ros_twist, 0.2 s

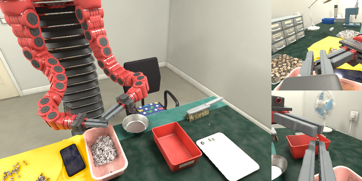R 614 94 183, 50 87 0, 87 -50 0, 6. L 611 105 215, 47 -88 -10, -88 -47 2, 12. Camera 1141 55 668, -80 29 -53, 36 93 -4

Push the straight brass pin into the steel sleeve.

right_twist: {linear: {x: 0.000, y: 0.000, z: 0.000}, angular: {x: 0.00, y: 0.00, z: 0.00}}
right_gripper: {position: 0.000}
left_twist: {linear: {x: -0.005, y: -0.003, z: -0.021}, angular: {x: 0.00, y: -0.04, z: 0.00}}
left_gripper: {position: 0.012}
